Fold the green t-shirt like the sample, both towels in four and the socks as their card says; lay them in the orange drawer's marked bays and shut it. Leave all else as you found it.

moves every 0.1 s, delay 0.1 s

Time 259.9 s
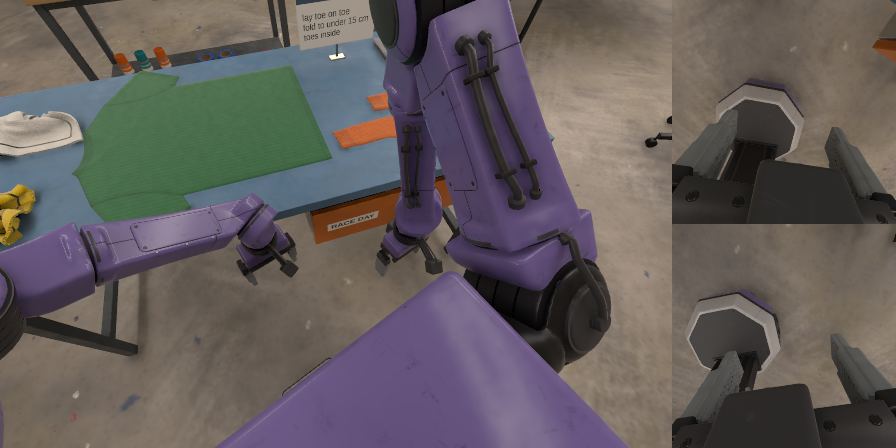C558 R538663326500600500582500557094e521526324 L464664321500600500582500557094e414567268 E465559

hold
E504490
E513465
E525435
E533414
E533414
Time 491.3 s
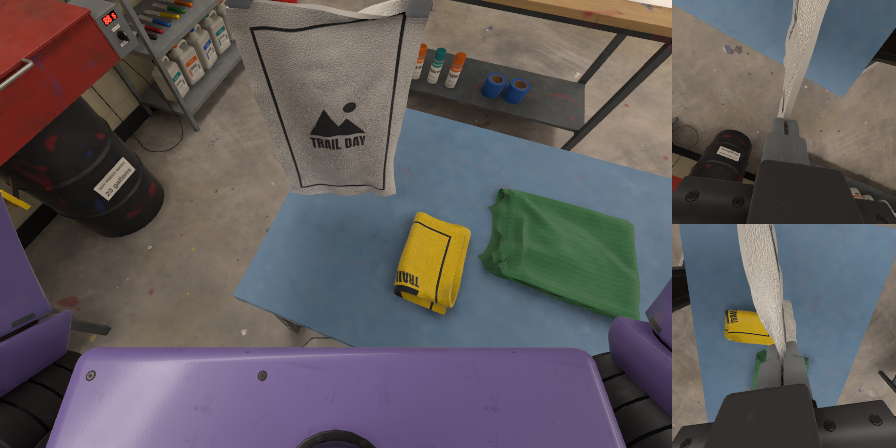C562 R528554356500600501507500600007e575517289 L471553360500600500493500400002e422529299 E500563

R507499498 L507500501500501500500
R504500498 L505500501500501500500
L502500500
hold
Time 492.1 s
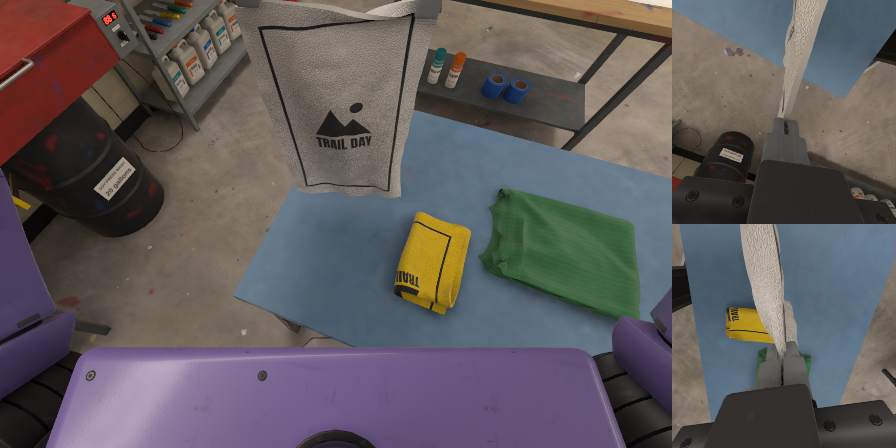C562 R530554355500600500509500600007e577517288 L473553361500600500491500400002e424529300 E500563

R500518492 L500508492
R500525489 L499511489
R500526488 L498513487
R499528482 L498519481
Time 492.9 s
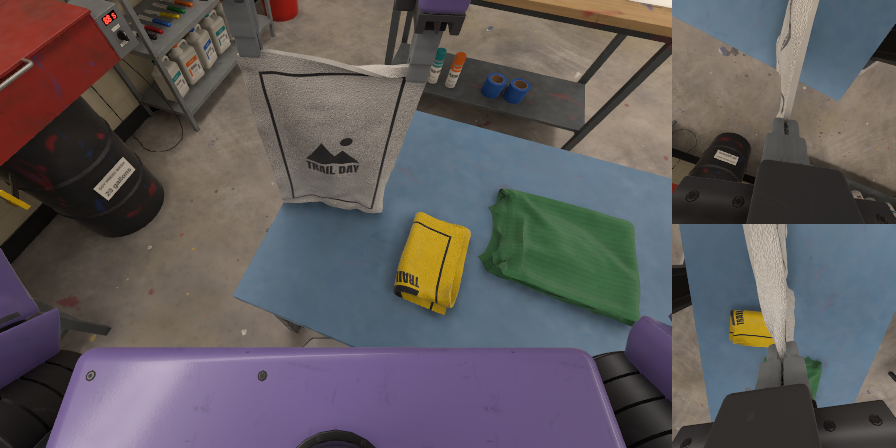C562 R529570344500600500509500600007e587517284 L472565349500600501491501400002e412532297 E500563

R497536461497500500500e518504492 L497536462496500500500
R497538460496500500500e516504494 L497538460495500500500
R496538459495500500500e514505496 L497539459495499500500
R496538458495500501500 L496539459495500500500
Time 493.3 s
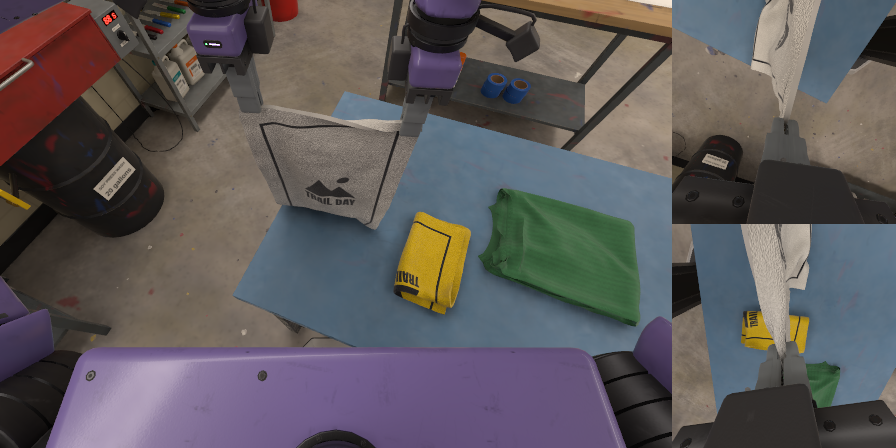C562 R528583331500600497509503600007e594519282 L471577336500600497491497400002e402537295 E500563

R496538458495500501500 L496539459495500500500
R497539458496500501500 L496539459495500501500
R497539459495500500500 L497539459495500501500
R497537461494500500500 L497537462493500501500e487517497
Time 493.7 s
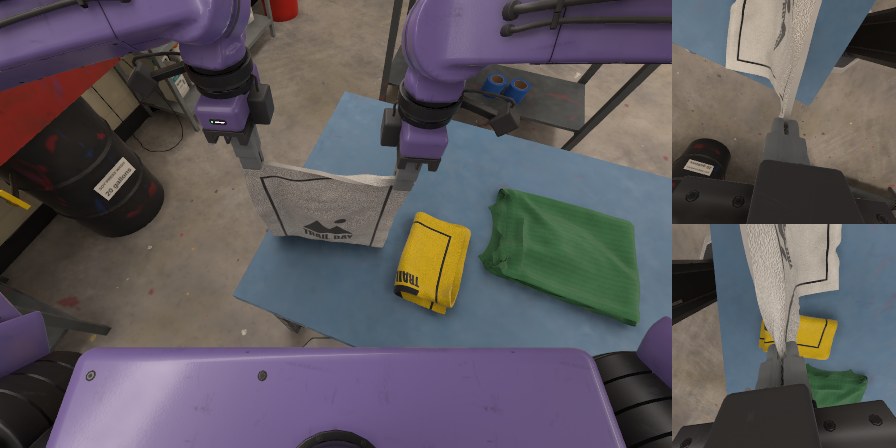C562 R527597316499600492509508599007e598521281 L470591322499600493491493401002e394542292 E500563

R497536463491500501500 L497536465491500500500
R497535465490500501500e502513513 L497535467489500500500
R497535466489500501500 L497535468489500501500
R497534467490500501500 L498535468489500501500
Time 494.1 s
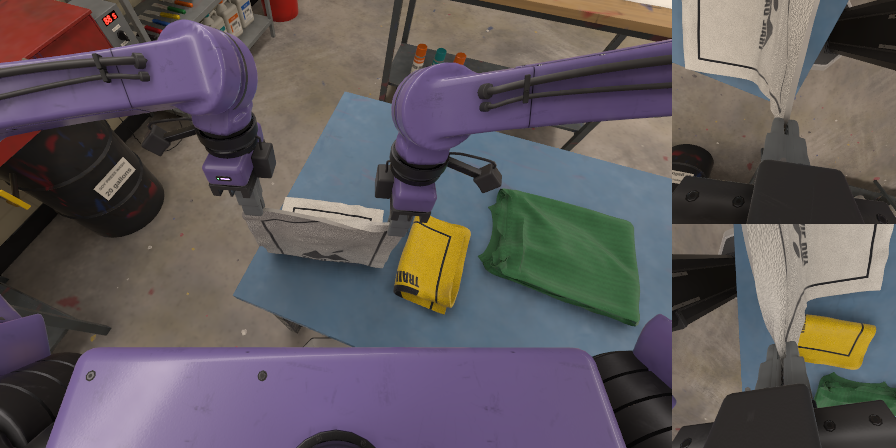C562 R526610303499598482509518598007e599523283 L469604309499598483491482402002e391548291 E500563

R497534466490500501500 L498535468489500501500
R497534465490500501500 L497535468490500501500
R498532469490500501500 L497533471490500501500e497520503
R500523492491500501500 L499523493492500501500
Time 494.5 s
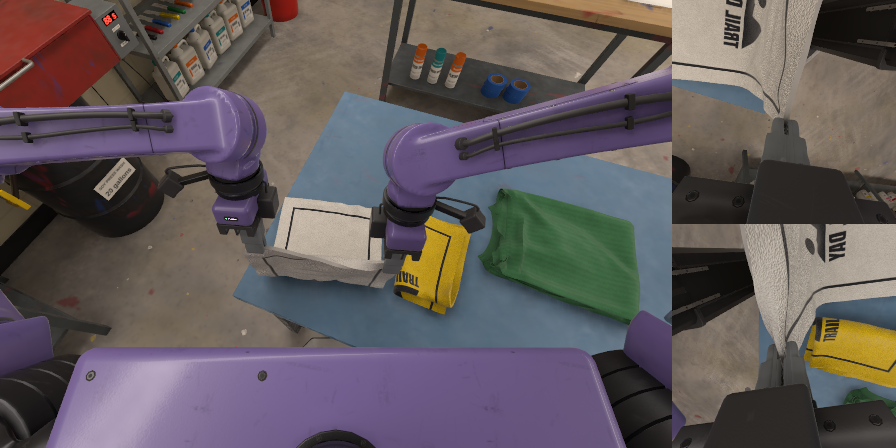C562 R524622291498596470509530595006e597528289 L468617298497595470491470405002e389554292 E500563

R502512517493500501500 L502513518493499500500
R503504536495500501500e500515511 L503505537495500500500
R504503542496500501500e499515511 L504503542496500500500
R504508541497500500500e496516513 L504507542
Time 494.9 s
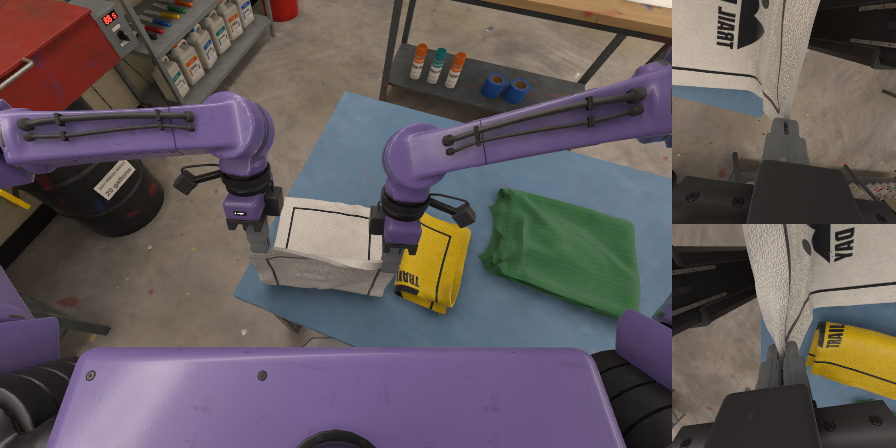C562 R525627296497593462508538592006e596533294 L468621304497593462491462408002e391558295 E500563

R504513539497500500500 L504513539
R503517537498500500500 L503518538
R503518537498500500495 L502519538e517512514
R503519537498500500500 L503519538e518514514
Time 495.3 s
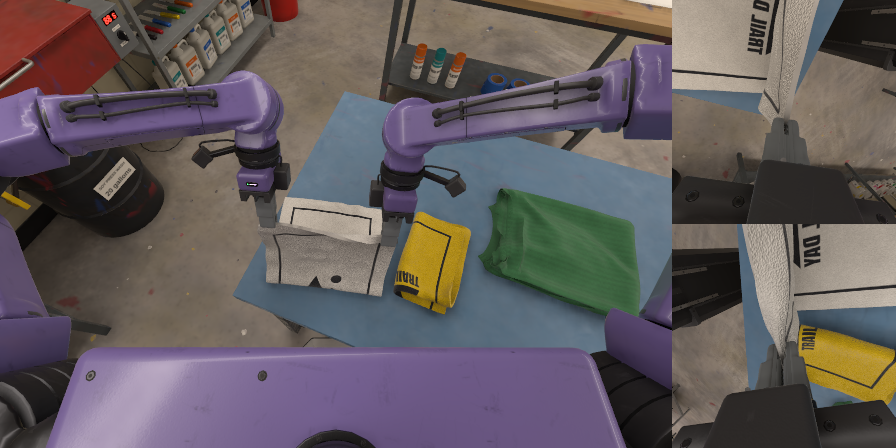C562 R526631310496591459508541591006e594539299 L469626317497592461492461408002e397560300 E500563

R503519537498500500500 L503519537e518514513
R503522534498500500500 L503522535e519517513
R503525532498500501500 L503526533
R503528530498500501500 L503529531
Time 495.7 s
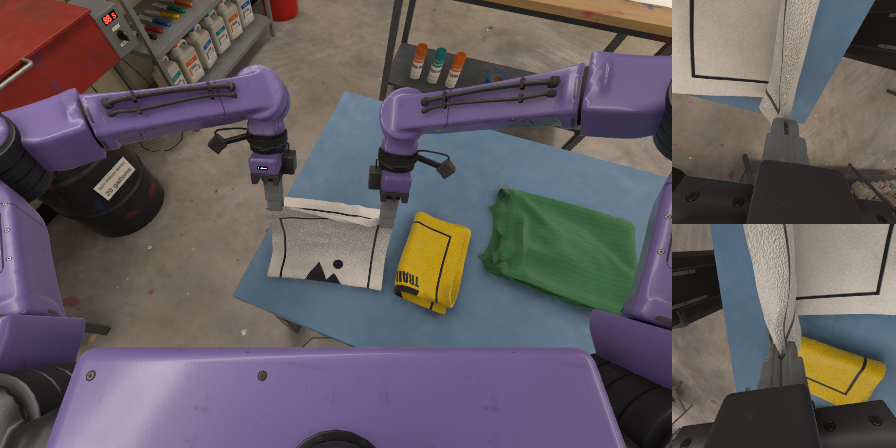C562 R527638323496590456508544589004e589546304 L470633330497592461492460409002e404564305 E500563

R503529529498500500500 L502530531
R503529529498500500500 L502529530
R502528528498500500500 L502527529
R501520519 L502519520
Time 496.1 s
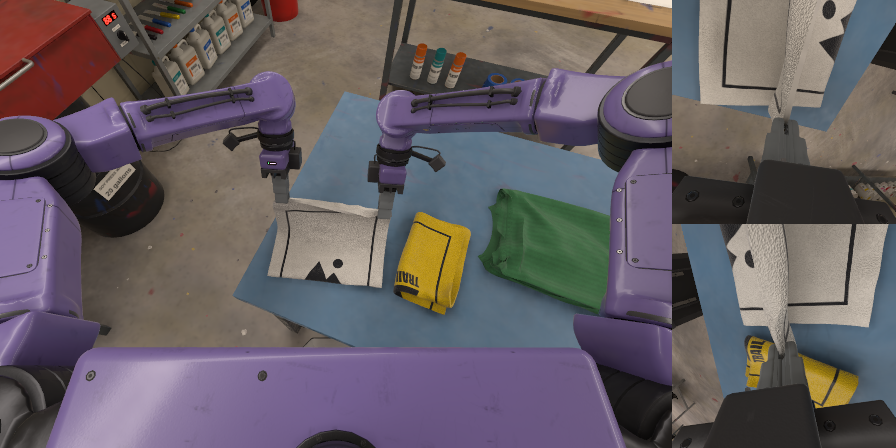C562 R528648333496588453508547588004e584555309 L471644341497592461492461409002e411571308 E500563

hold
R500502502
hold
hold
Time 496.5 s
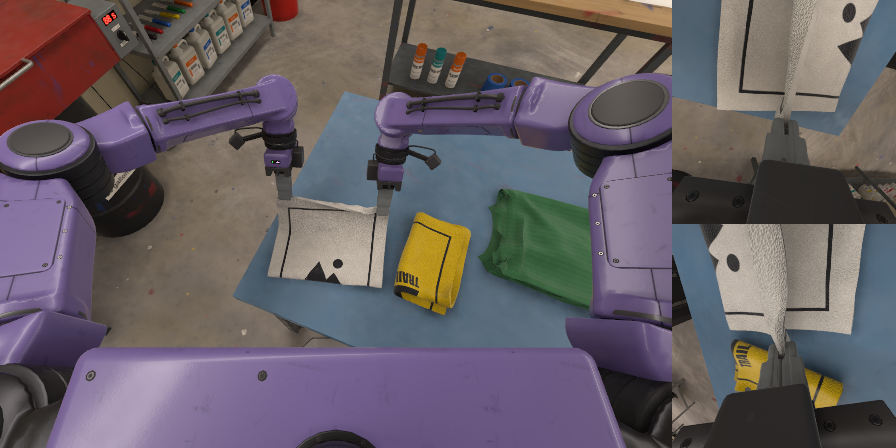C562 R529652337496588453508548588004e580560311 L472647345497592461492461408002e415574310 E500563

hold
hold
R500500501 L500501501
R501500501 L500501502
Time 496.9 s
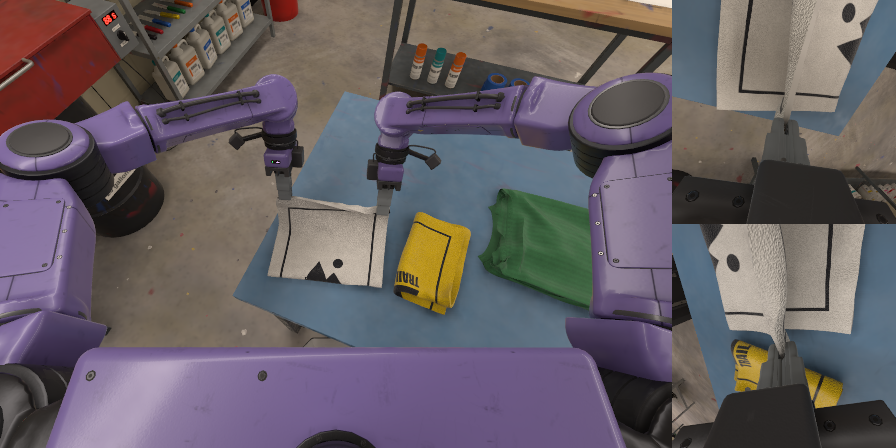C562 R529652337496588453508547588004e580560311 L472647345497592462492461408002e415574310 E500563

hold
hold
hold
R500508504 L500510509
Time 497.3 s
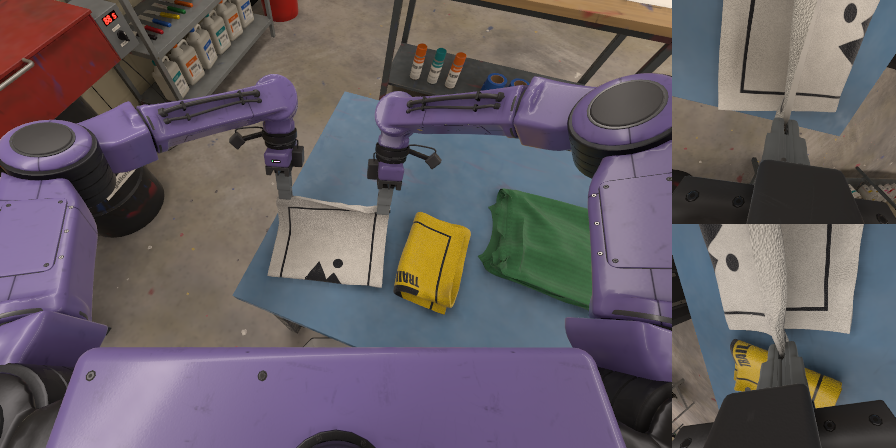C562 R529652337496588453508547588004e580560311 L472647345497592462492461408002e416574310 E500563

R499516508 L500520517e518517505
R499523512499500500500e490523504 L500529524e524523505
R500524513 L500531525
R500522510503500500500 L500528520
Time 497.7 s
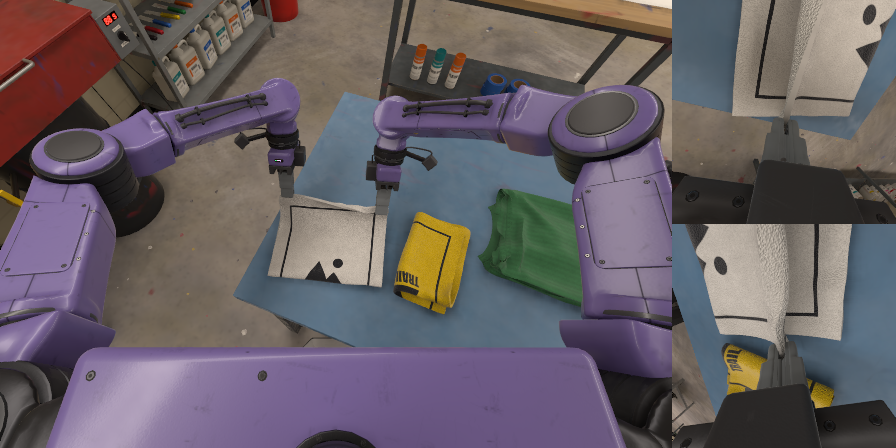C562 R529658340496588452508548587004e578564312 L472654351497592461492461408002e420578311 E500563

R500517506506500500500 L500523514502500500500
R500514503508500499500 L499519509504500500500
R500514501508500499500 L499519507504500500500
R500514502508500499500 L499518507504500500500
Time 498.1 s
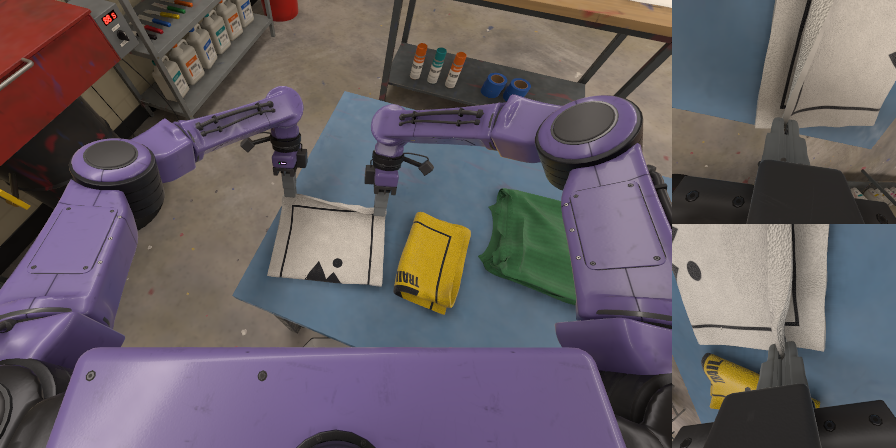C562 R529664343496591458508542590004e576568312 L472662356497593463491463408002e427584312 E500563

R499514503508500500500 L499518507
R500509503 L499513506502500500500
R500504501503500500500 L500506503
hold
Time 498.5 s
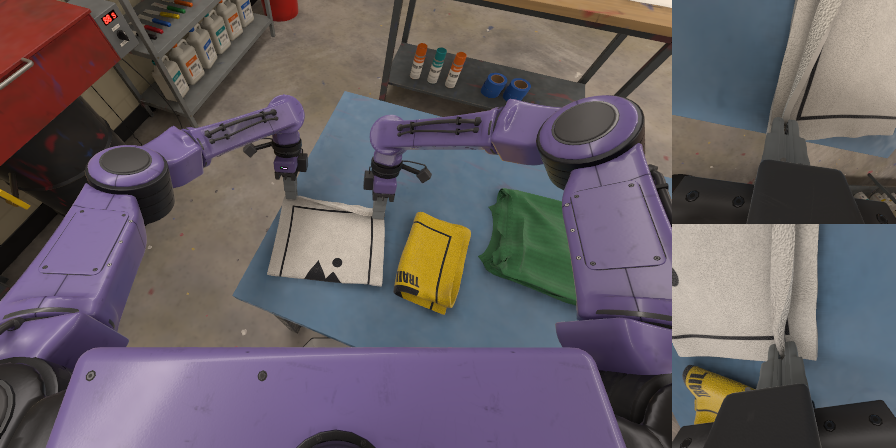C562 R528668343496594465508535593004e577568312 L472668358497594465491465407002e430586311 E500563

hold
hold
hold
hold
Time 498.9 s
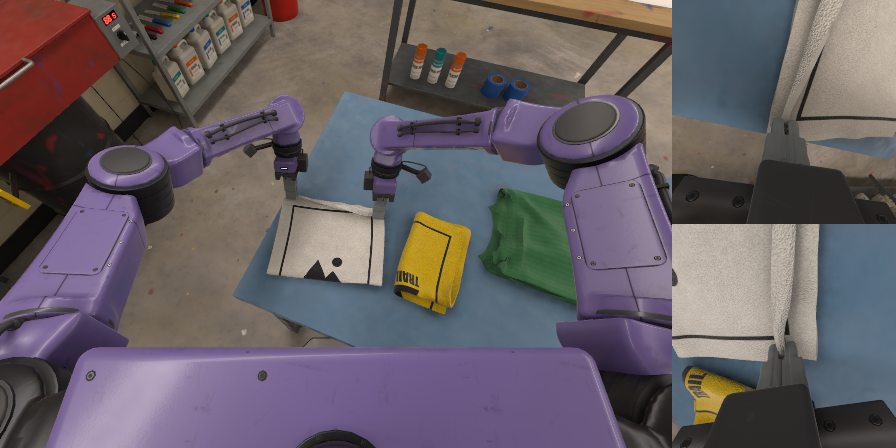C562 R528668343497594466508535593004e577568312 L472668358497594466491466406002e430587312 E500563

R501500499
L499500499
hold
hold
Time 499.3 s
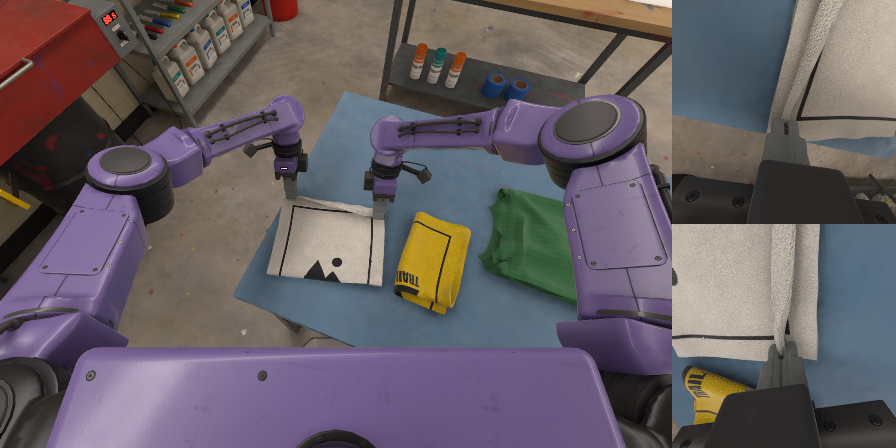C562 R529668343496594466508535593004e577568312 L472668358497594466491466406002e430587312 E500563

hold
R501501502504500499510 L500500502502500500510
R501501504508500499513 L500500503504500500515
R501500505511500499500 L501499504505500500500
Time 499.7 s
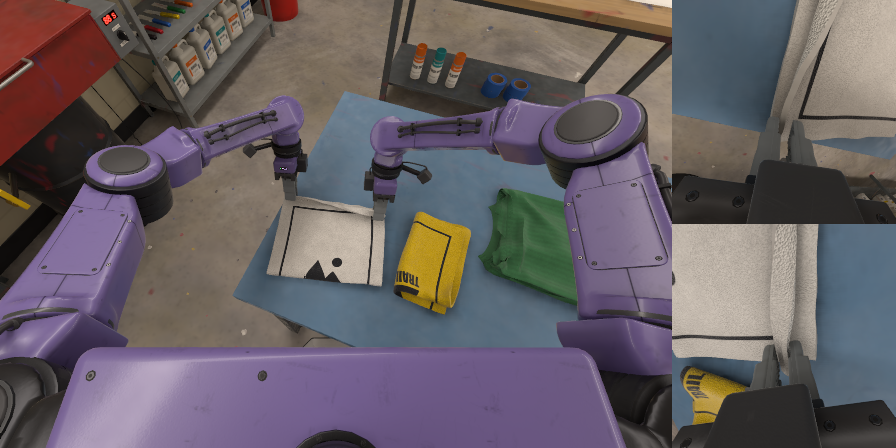C562 R529668343497595468508533594018e577567312 L471668358497594467491467406018e429586312 E500563

R500500505511500499509 L501499504505500500509
R500500505511500499500 L501499504505500499500
R500500506511500499500 L500500505506500499500e492500499
R500499510509500499500e502494499 L500499506506500499500e491500498
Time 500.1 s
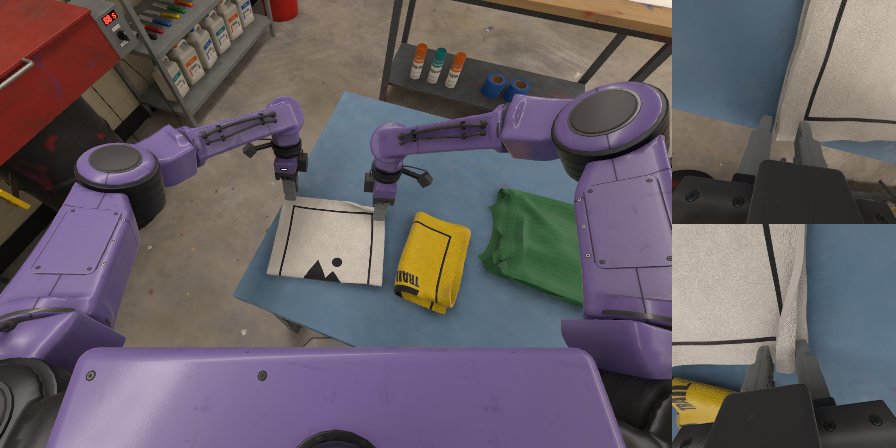C562 R529669345498598480509520598026e578563312 L472668360497596473491473404026e427585312 E500563

R501499514507500500500 L501498507506500500500
R501499516506500500500 L501496508505500500500
R502499518506500500504 L501496509505500500503
R502499518506500499500 L501496509505500499500
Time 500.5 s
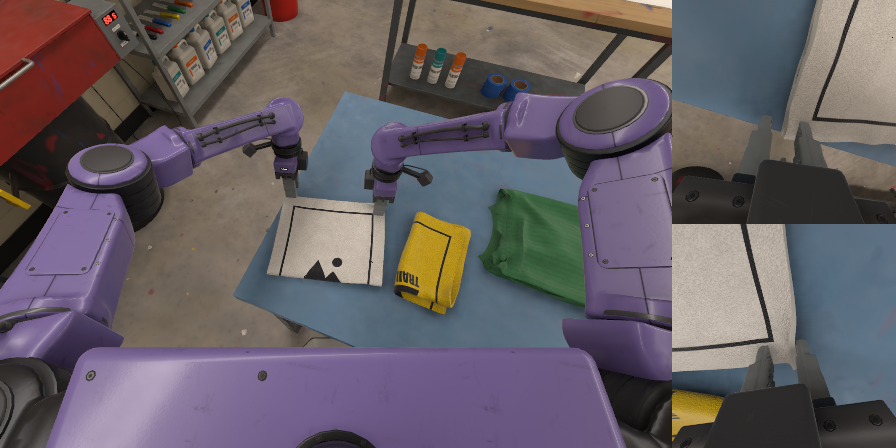C562 R529668350499599489509511599029e579562311 L472667363498598479491479403028e425585311 E500563

R502497517505500499505 L500495508506500499505
R501488512505500499500 L500486504508500499500
R500477507505500500505 L500477500510500499506
R500468503505500500500 L500470497512500499500e470480494
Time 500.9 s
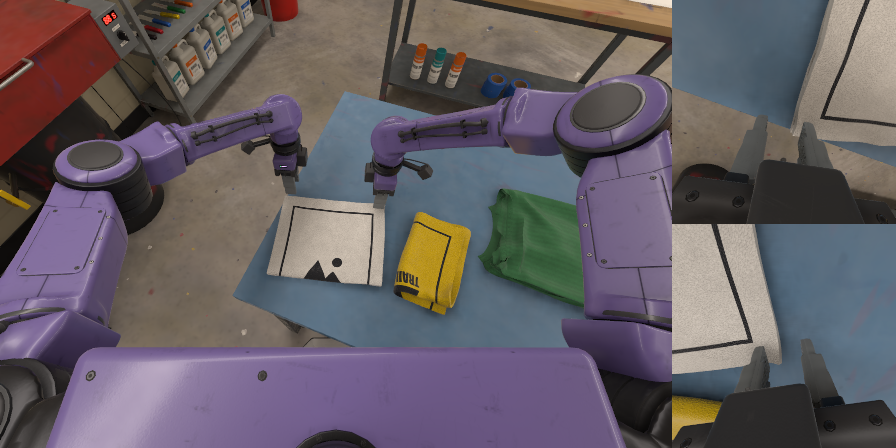C563 R530666355500600496509504600041e578561311 L472664365499599487491487401041e423583311 E500563

R500467501504500500500 L500470495512500499500
R500477500 L500478496
R500489500
hold
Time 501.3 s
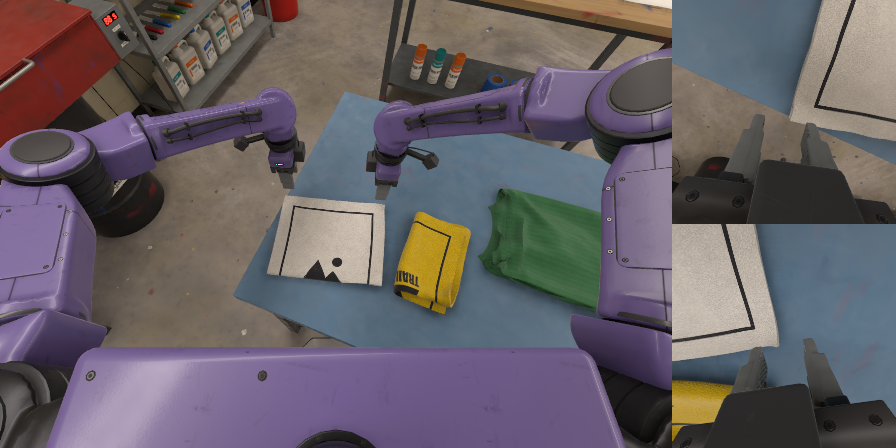C562 R530656356500600500509500600040e580553310 L472655364500600500491500400040e414576310 E500563

L500501501500500500500
hold
hold
L500499499
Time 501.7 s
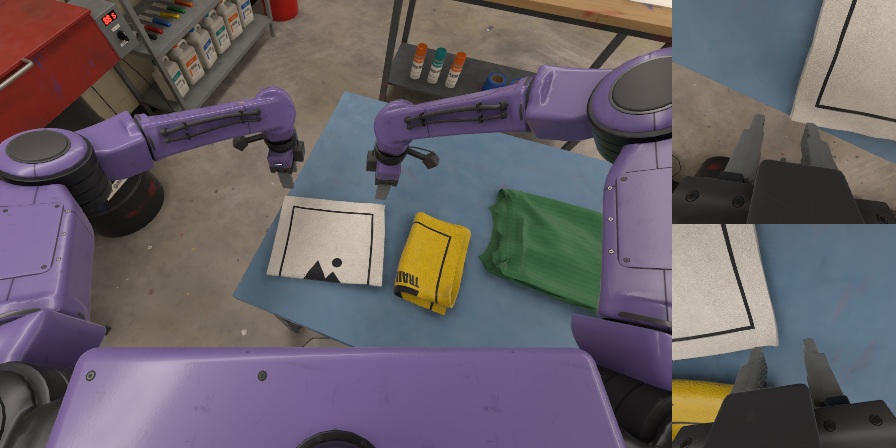C562 R530656356500600500509500600040e580552309 L472655364500600500491500400040e413576309 E500563

hold
R497500501500497500500 L498500496500497500500
R491499502500491500500 L494500488500493500500
R485499502500485500500e494507503 L490499480500488500500
